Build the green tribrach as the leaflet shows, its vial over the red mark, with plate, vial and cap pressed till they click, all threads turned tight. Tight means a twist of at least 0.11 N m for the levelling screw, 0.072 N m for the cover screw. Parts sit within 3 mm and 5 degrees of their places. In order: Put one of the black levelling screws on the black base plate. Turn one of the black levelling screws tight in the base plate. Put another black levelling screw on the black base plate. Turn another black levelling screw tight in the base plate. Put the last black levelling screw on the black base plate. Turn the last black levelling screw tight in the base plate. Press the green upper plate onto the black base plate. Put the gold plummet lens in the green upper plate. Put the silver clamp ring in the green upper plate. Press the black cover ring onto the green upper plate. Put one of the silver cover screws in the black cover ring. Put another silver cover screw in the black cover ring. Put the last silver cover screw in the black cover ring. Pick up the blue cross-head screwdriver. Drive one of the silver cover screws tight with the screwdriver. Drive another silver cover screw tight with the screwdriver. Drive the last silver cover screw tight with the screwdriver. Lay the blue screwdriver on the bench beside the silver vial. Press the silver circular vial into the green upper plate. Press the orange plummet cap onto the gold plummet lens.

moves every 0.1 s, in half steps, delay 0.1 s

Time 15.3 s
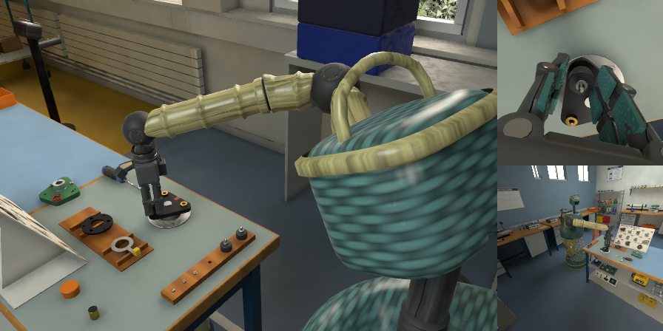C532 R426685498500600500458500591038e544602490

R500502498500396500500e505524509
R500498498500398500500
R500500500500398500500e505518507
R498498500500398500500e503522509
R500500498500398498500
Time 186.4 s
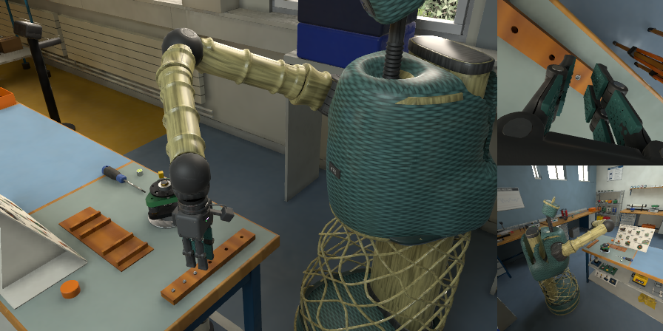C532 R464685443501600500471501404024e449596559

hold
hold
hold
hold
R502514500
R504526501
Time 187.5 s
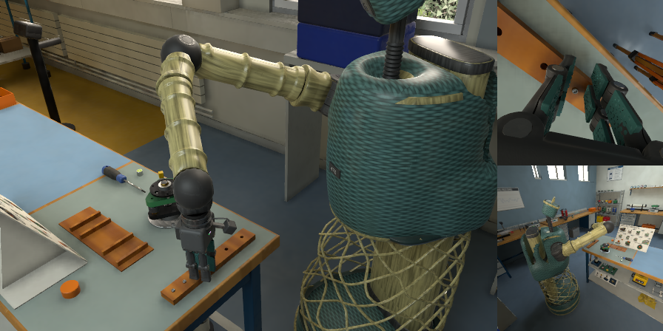C532 R465694443500600500473501404024e447601557

hold
hold
R500502500500500500490
R500502500500500500490
R500502500500500500490
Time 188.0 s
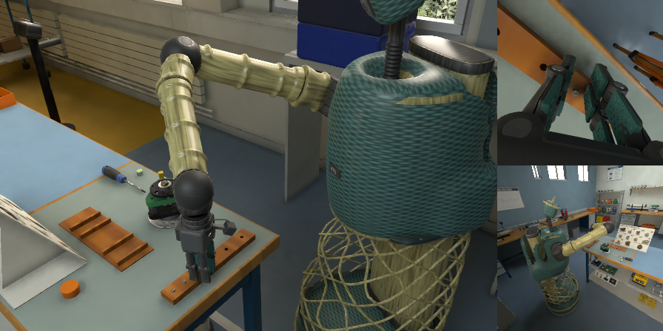C532 R465694443500600500473500404020e447601557

R500502500500500500486
hold
hold
hold
hold
R500486500
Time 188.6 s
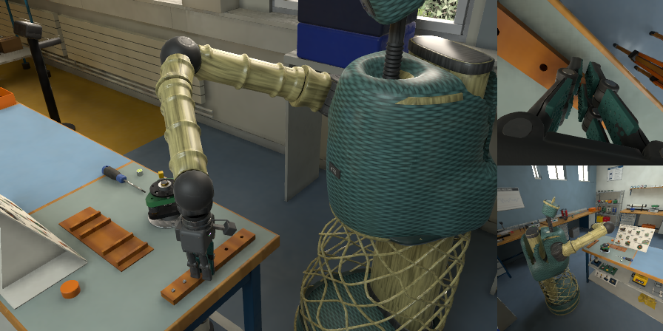C532 R465694443500600500473500404008e447601557

R500468500
R500444502500496500500e506476513
R499430508500490500500e507472521
R493428533500482500500e503472547
R484434560500472500500e496480572
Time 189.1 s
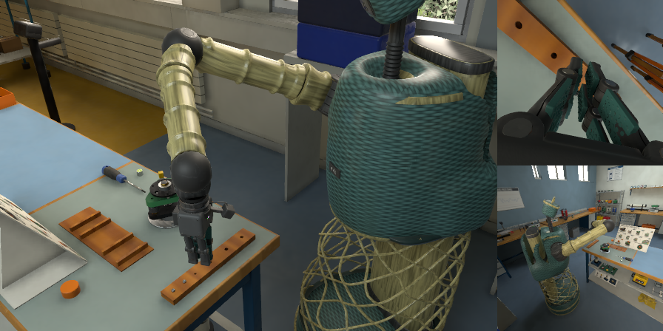C532 R464680446500600500481500402008e449594563

R477446581500464500500e492492590
R473462593502458498500e488504597
R471470595502454498500e490508600
R470472596502450500500e494512600
R472470597502448500500e500512601
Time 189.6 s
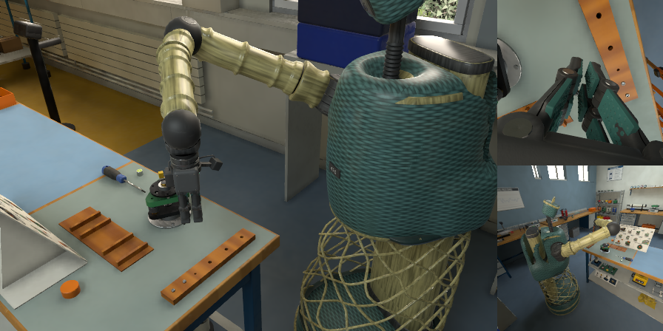C532 R457669468500600499516499401008e447594585

R472470597502446498500e504514600
R472470595502446498500e506516598
R472472595502448500500e509520595
R472472595502450500500e513520595
R472472597502452500500e518522592
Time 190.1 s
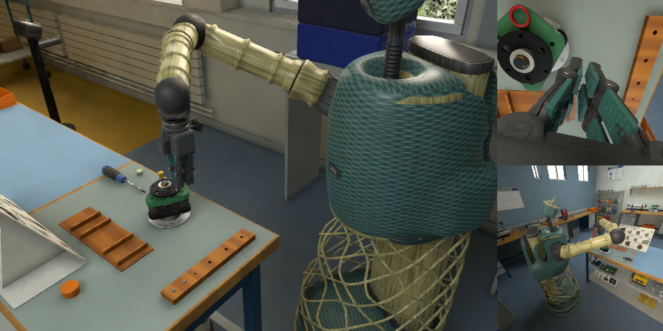C532 R449660497500600499566499425008e449600619

R470474596502454500500e522522591
R473484591502458498500e523524585
R479516568502468498500e514530561
R488548539502476500500e504532535
R493550515502484500500e497526516
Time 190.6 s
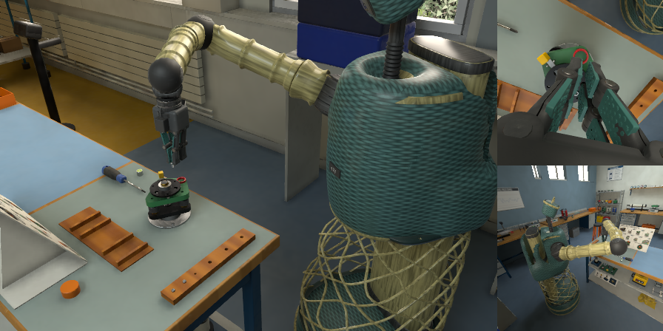C532 R443660517500600499586499450008e453606637

R499532504e495518503
R502516500500498500500
hold
hold
hold
R502514498
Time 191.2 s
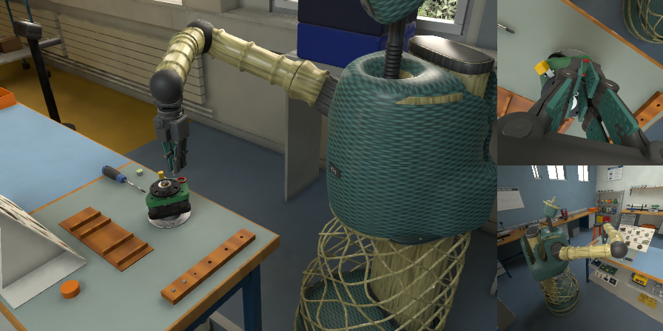C532 R442666519500600500589500455008e453610639

R502528498
R500528498
R500520498
R500516498
R500512500
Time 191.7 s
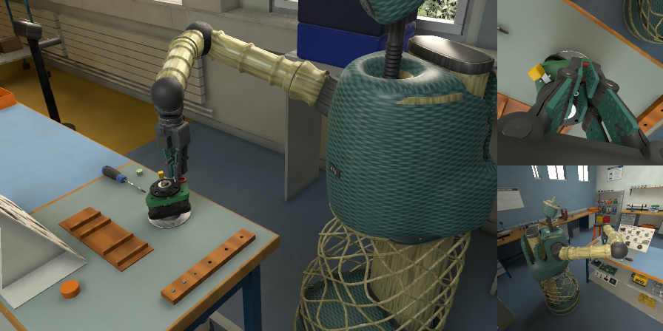C532 R443671518500600500589499455008e452612639

R500506500
hold
hold
R507504495500540500500e499496494
R512502490500582500500
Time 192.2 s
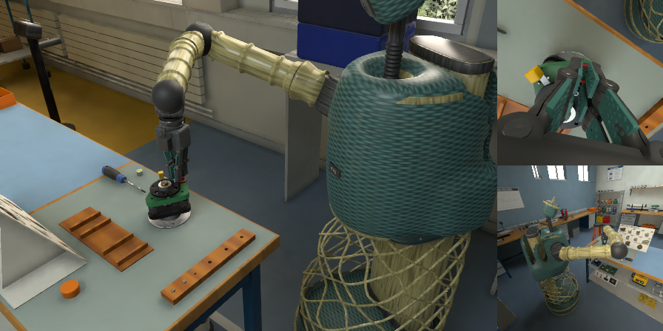C532 R443673518500600499587500451008e452612639

R512502488500596500500e500482486
R510502485500596500500e499484484
R507502483500596498500e501474482
R503502482498600498500e503472482
R502502486498578500500e502482486
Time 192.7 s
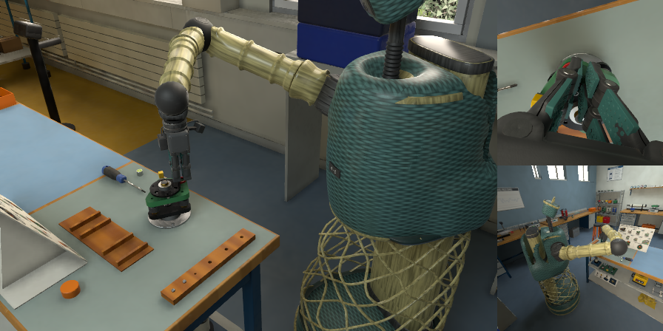C532 R445673515500600500524500403008e452606635

R501502492500536500500e499494494
hold
hold
hold
R500502500500500500510
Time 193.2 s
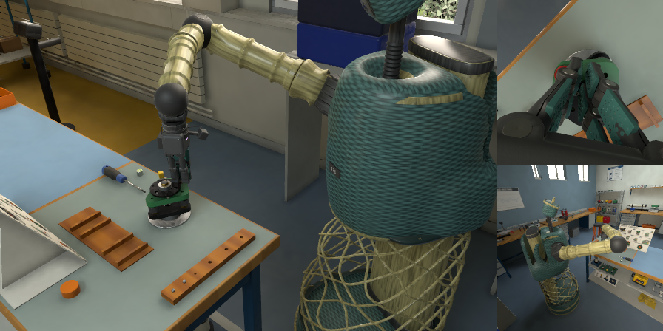C532 R445673513500600500488500401008e452604633

R500502500500500500505
hold
hold
hold
hold
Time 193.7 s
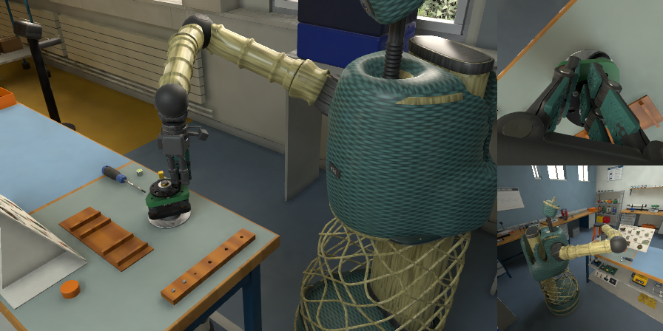C532 R445673513500600500488500401013e452604633

R500476498
R503450496500500500511
R504428486e508472489
R507424469500502500500e502468472
R510458437e489470442
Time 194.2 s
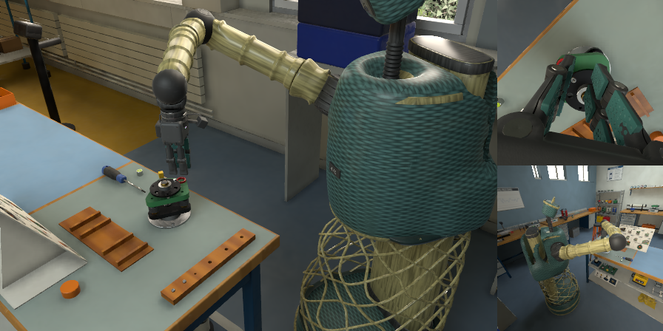C532 R446661511500600500488500401024e454600633

R514500411500504500500e480480414
R518528400500506500500e475492403
R518534402500506500500e478496401
R518536404500506500500e479500401
R518538402498506500500e483504402
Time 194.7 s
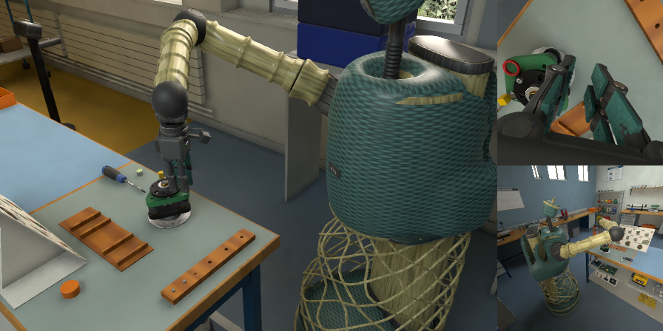C532 R450663487500600501483501401024e449595610

R518536402498506502500e488506401
R518536402498506502500e490510401
R516536401498506500500e494512400
R516536401498506500500e498514400
R518538404498506502500e502518401
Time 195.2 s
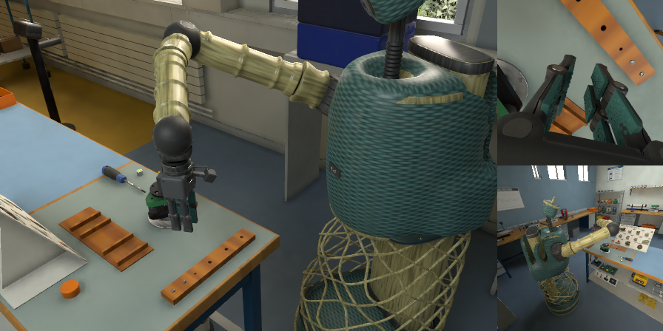C532 R455673460501600501477501403024e446596582

R517538406498506502500e505518404
R516538413e506524412
R512538425500502502500e508522424
R507536457
R503528484
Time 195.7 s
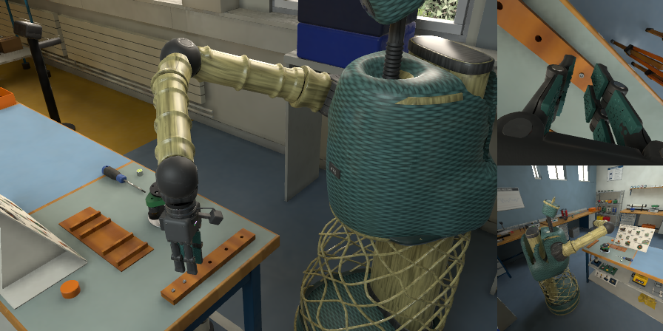C532 R459685436500600501474501404024e447603554

R500516498
R500504500498502500500
R500500500
hold
hold
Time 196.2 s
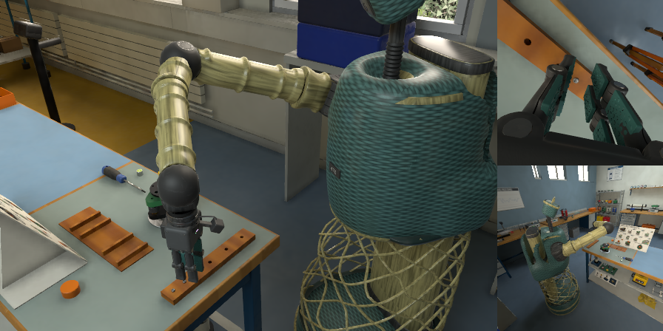C532 R459686436500600500473500404024e447603554

hold
R502514500
R504526501
R502530500e494518497
R502526500e494518499
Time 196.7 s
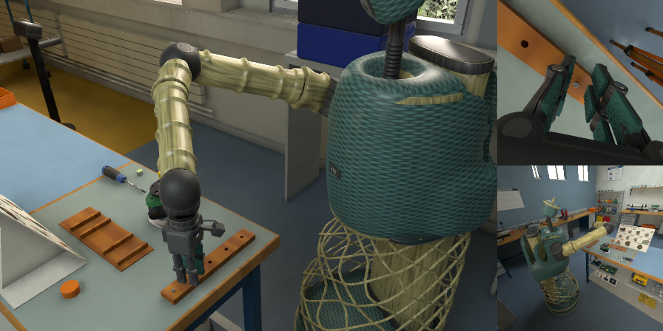C532 R459690436500600500473500404024e447604554

R500522500
R500516498
hold
hold
R500502500500498500490
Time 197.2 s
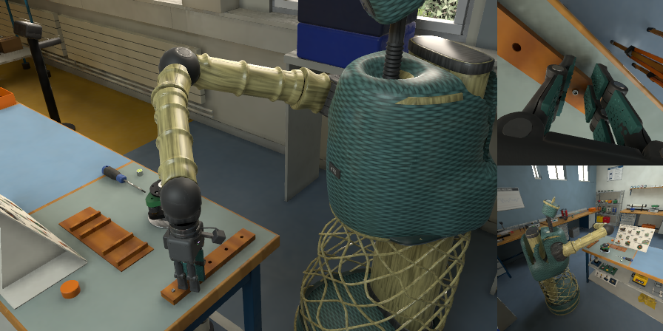C532 R459694436500600500473500404024e446607553

R500502500500498500490
R500502500500500500478
hold
hold
hold
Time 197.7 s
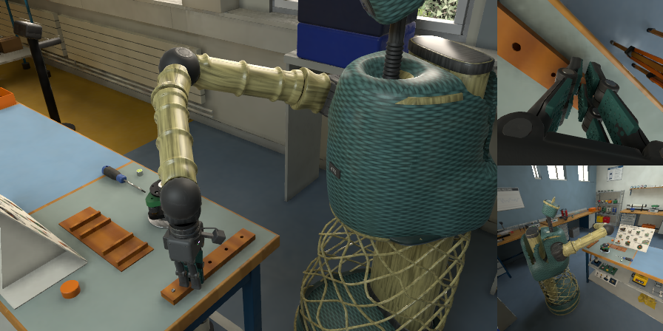C532 R459695436500600500473500404008e446607553

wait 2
R502486500
R500470502500502500500
R497448504500506500500e504478513
R494434511500514500500e505470521
R482436538500530500500e505460545
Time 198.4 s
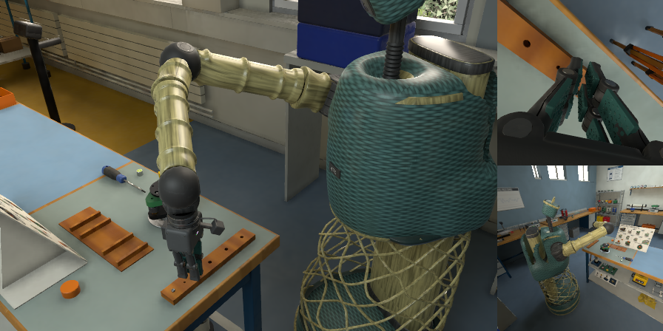C532 R458684438500600500468500405008e447602556

R470442562500544500500e503458569
R459454578500556500500e501462581
R454464584500564498500e503464584
R454468584500568498500e507464584
R456468584500572500500e511464581
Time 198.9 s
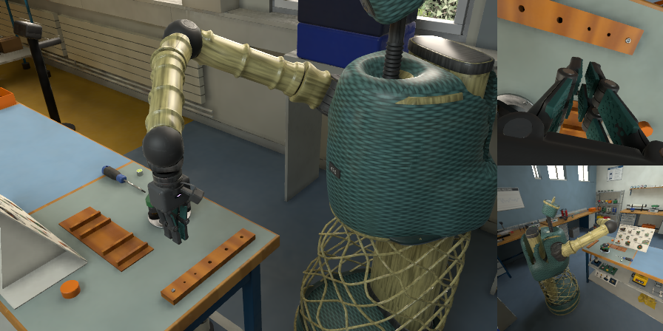C532 R448672458500600499424500435008e448591577

R456468584502576500500e516464578
R456468584502576500500e518466576
R454466584502576500500e520468574
R456466584500576498500e523470573
R456468584500574500500e525472571
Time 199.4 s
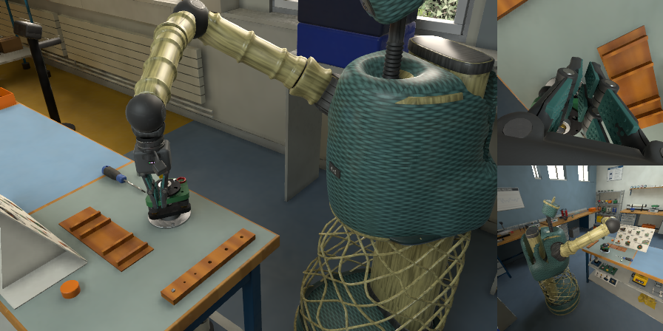C532 R436664479500600500400500496008e452584595

R456468584502570500500e525476569
R454472584502564500500e526480565
R457482580500556500500e523488560
R468510558500546500500e511500542
R480538533502534500500
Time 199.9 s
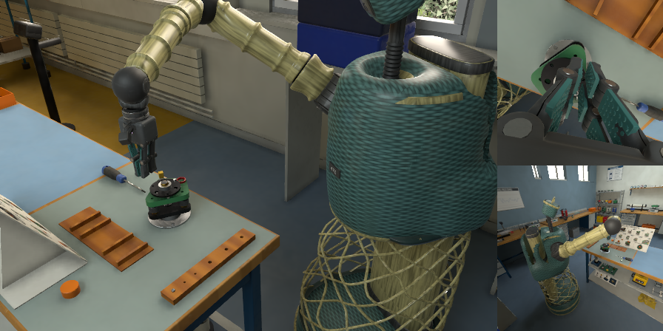C532 R423658503500600499418501558008e459579617

R492544513502520500500
R500532502
R502514500500502500500
hold
hold
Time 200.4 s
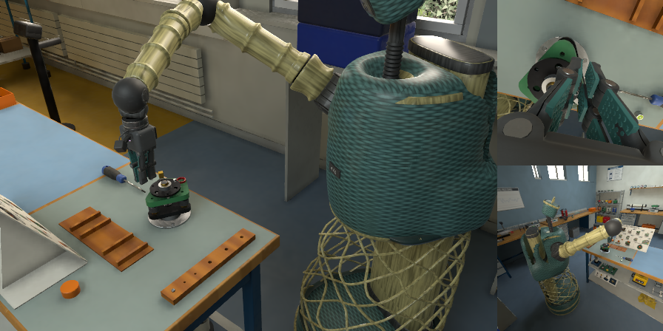C532 R422666505500600500424500565008e459580617

hold
R500514498
R498530498
R498530498
R500520498e494512501
R502514500e494510501
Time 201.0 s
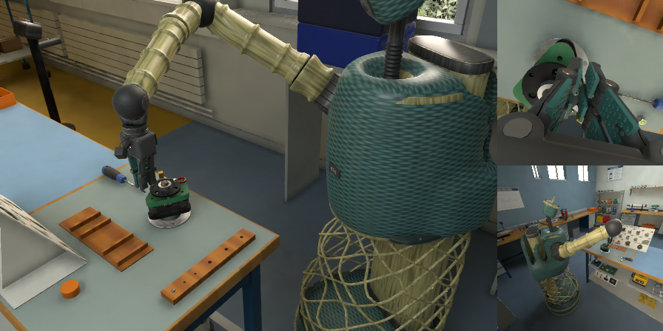C532 R422671505501600500424500565008e457581616

R500514500e496506501
Re498504500
R500504498
hold
hold
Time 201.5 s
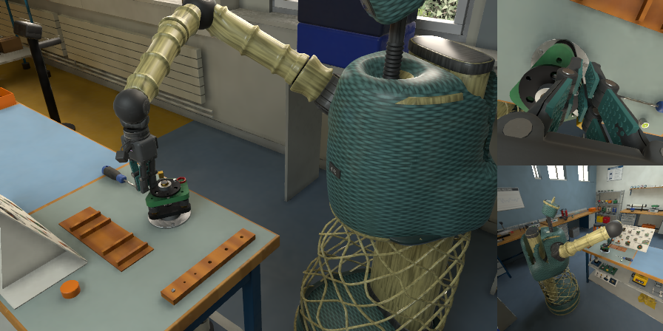C532 R422673505501600500424500565008e457583616

R495504505500544502500
R490504511500590502500e517470497
R492504515500606502500e519468495
R495504515500606500500e523462494
R499504516500606500500e526458490
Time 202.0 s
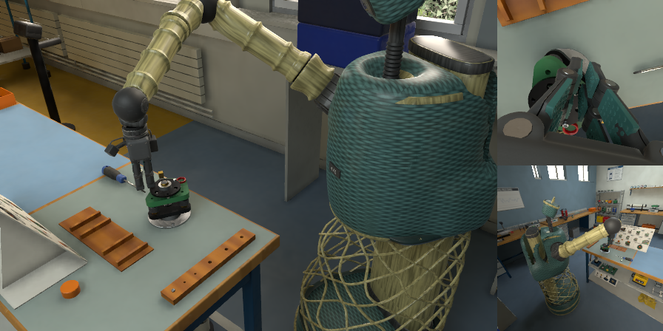C532 R421673508501600500478501598008e459578616

R503502517502606500500e529456486
R506502515502606500500e531452483
R510502514502606500500e534450479
R512502512502606500500e537448474
R515502508502598500500e537450470
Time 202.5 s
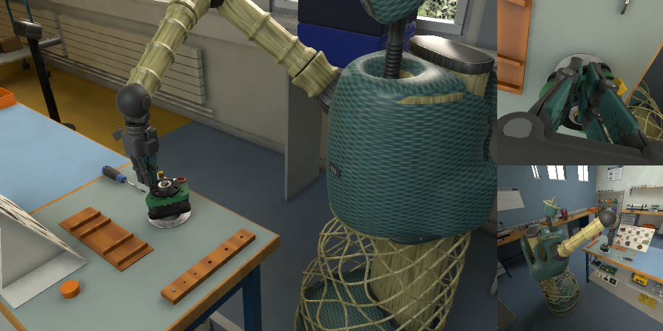C532 R422673512500600499571500570008e468566613

R510502504502560500500
R504502499500520500500
hold
R500502498
R500502498502500500510
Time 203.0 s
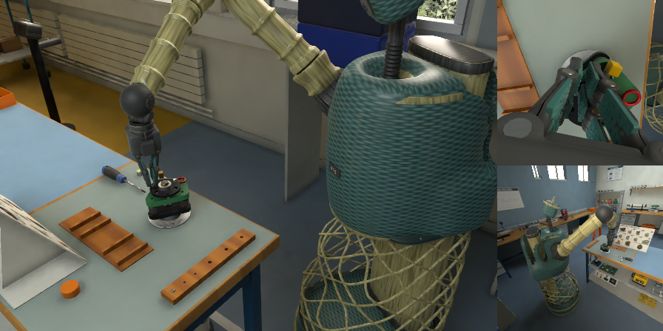C532 R423673513500600500592500539008e473559609

R500502498500500500505
hold
hold
hold
hold
hold
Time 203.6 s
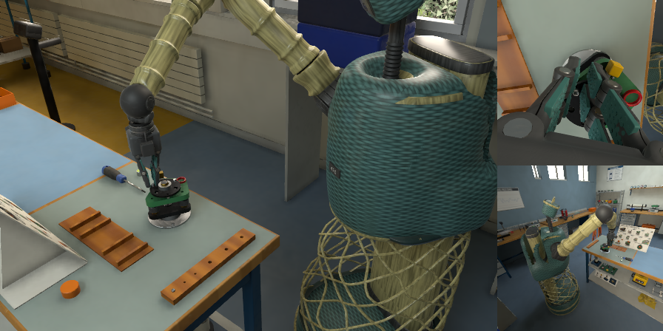C532 R423673513500600500592500539013e473559608

R500476500
R503450496500498500511
R506428487500488500500e515486508
R509424471502476500500e508492501
R514458441502464500500e491502470
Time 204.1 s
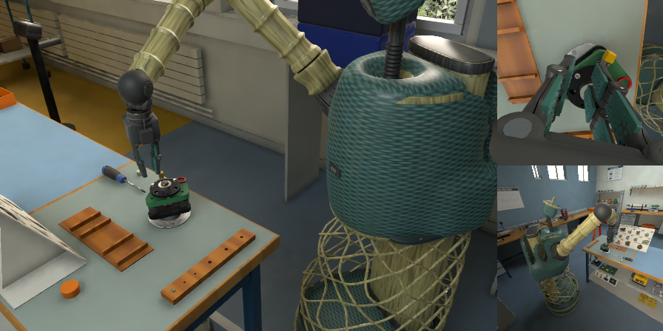C532 R424659510500600500588501548024e476556610

R520498412500452498500e473516443
R524524401500442498500e463526431
R524532403500436500500e459534430
R526532405500430502500e459540430
R524532403500426500500e461544431
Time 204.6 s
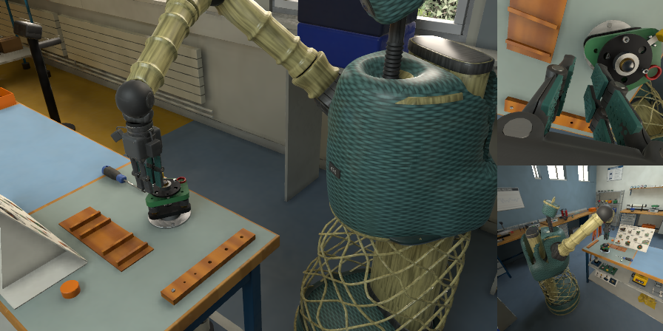C532 R430663485500600500549500587024e467563592

R524534403500426500500e461546429
R524534403498424500500e465548427
R526532405498424500500e469548426
R526532405500426500500e472552425
R524532403500428500500e476552421
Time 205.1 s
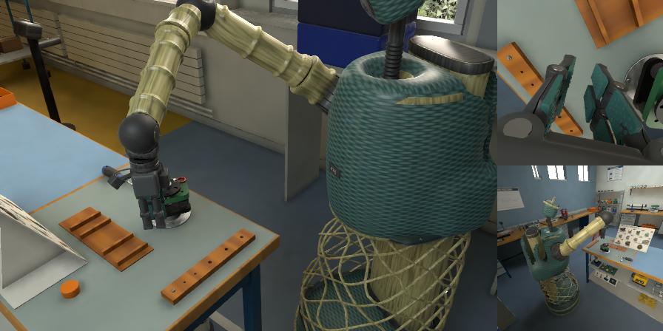C532 R437672458500600501479499598024e457576571

R524534403498432500500e483552420
R524532405498438502500e489550419
R525532407498444502500e495548418
R522532416498454500500e500544425
R517534432500466500500e502538438
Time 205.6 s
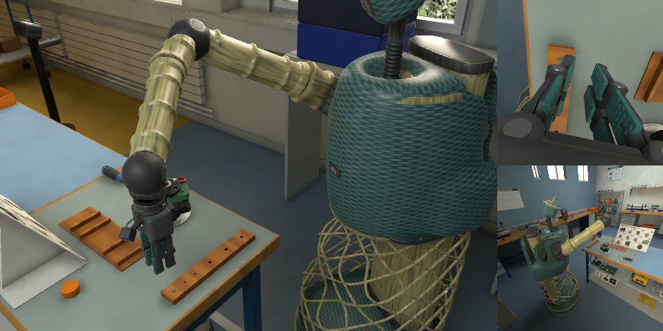C532 R444681432501600500429500571024e455590548

R510532461500480502500e500528462
R504526486498492502500
R500514500
hold
hold
